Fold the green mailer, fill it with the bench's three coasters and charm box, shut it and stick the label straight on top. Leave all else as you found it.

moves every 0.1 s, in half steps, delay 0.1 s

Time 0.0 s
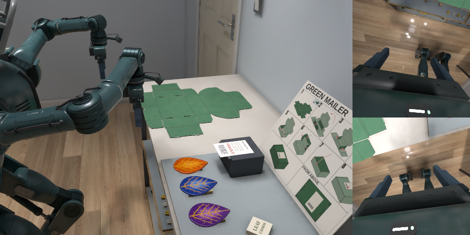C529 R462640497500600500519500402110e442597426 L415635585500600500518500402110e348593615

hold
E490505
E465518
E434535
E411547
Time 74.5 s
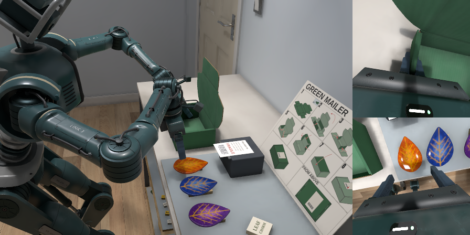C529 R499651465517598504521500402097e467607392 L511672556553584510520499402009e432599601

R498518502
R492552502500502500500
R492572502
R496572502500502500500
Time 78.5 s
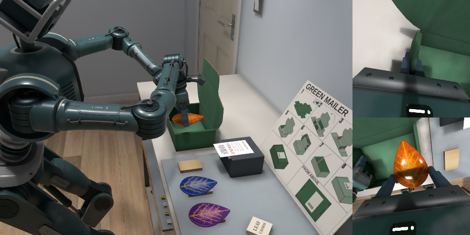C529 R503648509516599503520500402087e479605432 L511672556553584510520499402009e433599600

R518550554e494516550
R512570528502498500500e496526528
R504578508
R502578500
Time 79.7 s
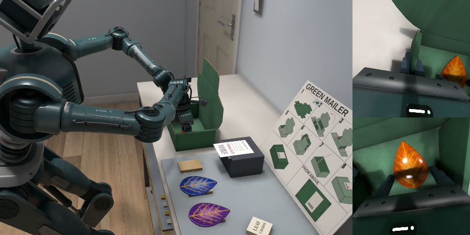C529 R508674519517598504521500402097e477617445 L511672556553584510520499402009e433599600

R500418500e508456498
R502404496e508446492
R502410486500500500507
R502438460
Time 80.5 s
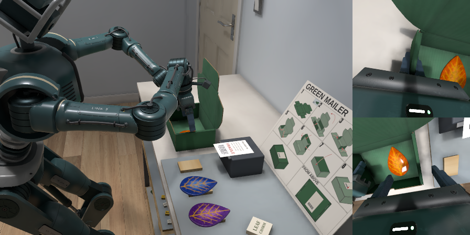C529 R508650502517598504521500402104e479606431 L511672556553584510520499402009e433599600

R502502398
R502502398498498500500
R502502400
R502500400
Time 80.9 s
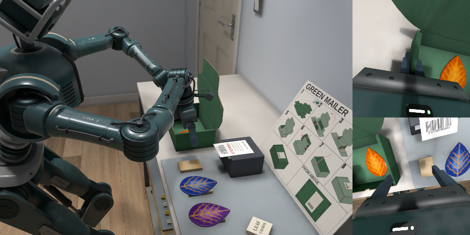C529 R508650480518598504522500402104e476606410 L511672556553584510520499402009e433599600

R500500398500500502500
R500502398e452494418
R502502398e450490426
R502500400
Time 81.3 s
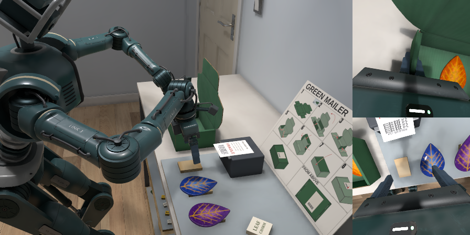C529 R509651457517598504522500402104e466606391 L511672556553584510520499402009e433599600

R502500406500498500500
R502500442
hold
hold
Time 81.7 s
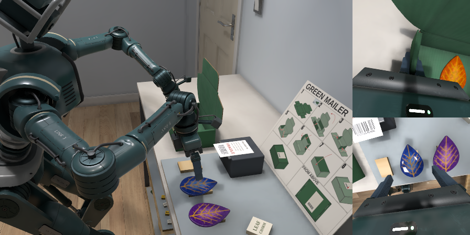C529 R509651441517598505523501403104e456605378 L511672556553584510520499402009e433599600

hold
hold
hold
R500534500498504500500
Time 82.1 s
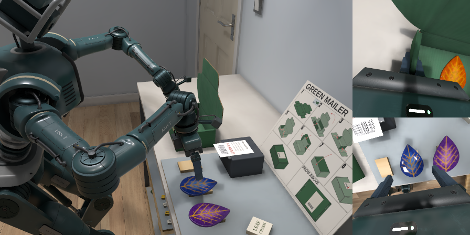C529 R509651441517598504523500403104e456605379 L511672556553584510520499402009e433599600

R500566500
R500572502500504500500
R500562502
R500548500
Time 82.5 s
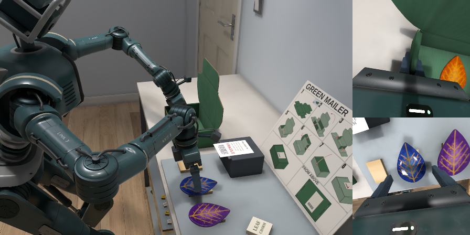C529 R509663442517599503520500402104e456609379 L511673556552585510520499402009e433599600

R500534500
R500518500
hold
hold
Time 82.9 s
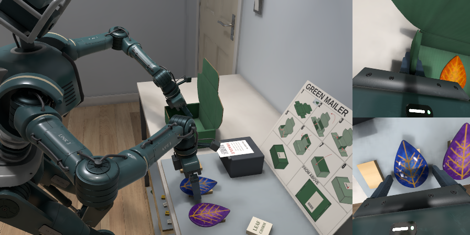C529 R509669442517599503520500402104e456612379 L511672556552585510520499402009e433599600

R500500500500500500478
hold
hold
hold
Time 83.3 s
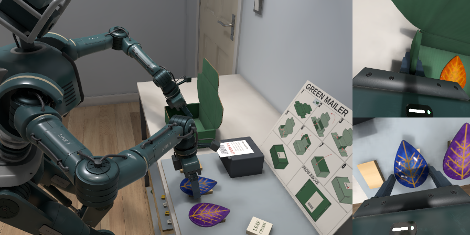C529 R509669442517598503520500402088e456612379 L511672556552585510520499402009e433599600

hold
hold
R486456498500500500494
R474416500e492464486
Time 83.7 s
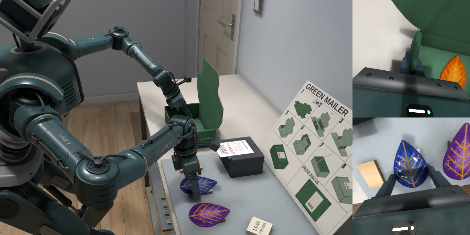C529 R509669441517599503520500402087e456612379 L511673556552585510520499402009e433599600

R474414522
R484440548
R492466578
R498480600
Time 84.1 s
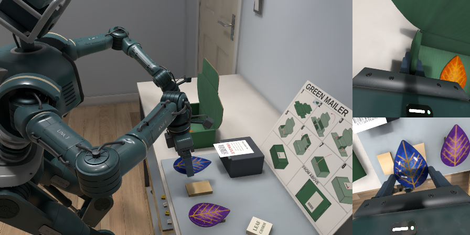C529 R504652448517598503520500402087e458606380 L511673556552585510520499402009e433599600

R500488610
R502490610
R502490608e548494588
R500490610e542492594
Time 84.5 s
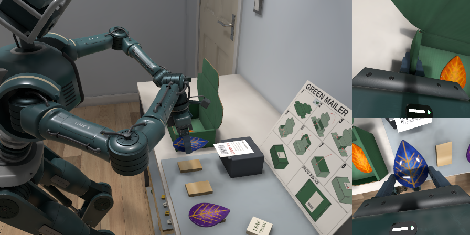C529 R504650472517599503520500402087e470607398 L511673556552585510520499402009e433599600

R500490610e534494594
R500490610502498500500e528490600
R500492608
R502494606
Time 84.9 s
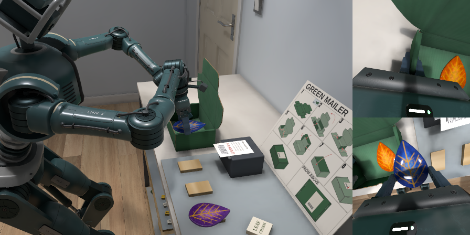C529 R503648497516599503521500402087e478604420 L511673556552585510520499402009e433599600

R512510602
R518530590
R514558556
R508578524
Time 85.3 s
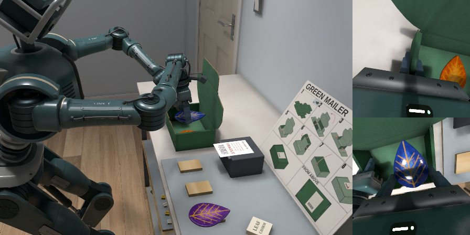C529 R506651518516599504521500402087e479605442 L511673556552585510520499402009e433599600

R506586506e494540502
R504580500e494536500
R506560500e496524504
R508540500500500500510
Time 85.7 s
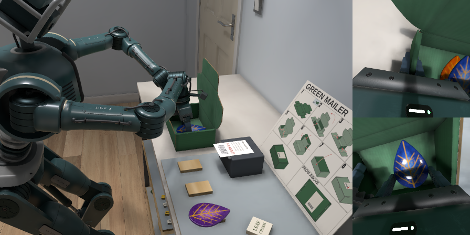C529 R507669519517599504521500402087e478613445 L511672556553584510520499402009e433599600

R506518500
hold
R500500500
R500492500
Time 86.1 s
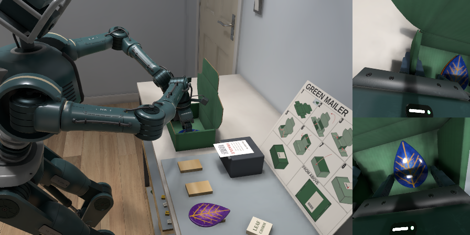C529 R508673519517599504521500402097e477615445 L511672556552585510520499402009e433599600

R500454500
R500414498500500500507
R500404490
R502418476
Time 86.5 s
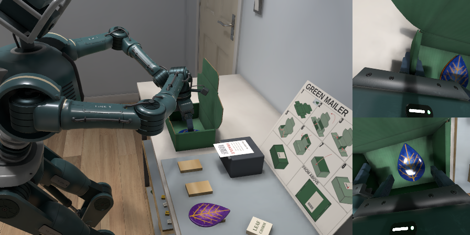C529 R508660519517598504521500402101e478611445 L511672556553584510520499402009e433599600

R506448446
R506476416e504488420
R508494400e498496404
R506500394e490502398
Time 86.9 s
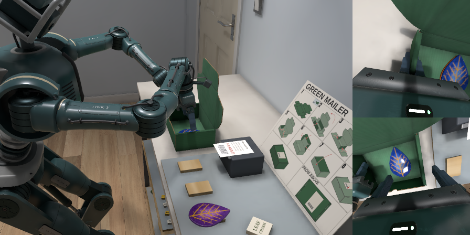C529 R509650505517598504521500402104e479605434 L511673556552585510520499402009e433599600

R506502392e484500402
R508500394
R508500394
R506502394
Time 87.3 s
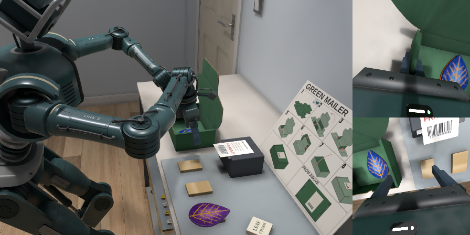C529 R511650481517598504521501402104e476605412 L511672556552585510520499402009e433599600

R506502394
R508502394
R508502394
R508500392498500500500e450490432
